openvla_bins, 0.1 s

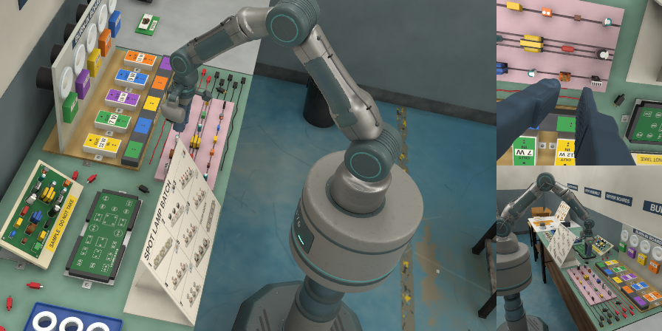R -212 -119 1925, -17 72 68, -27 63 -73, 24. Base. Camera 1523, 15 -67 -73

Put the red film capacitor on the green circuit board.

133 134 139 119 157 162 67 128 128 128
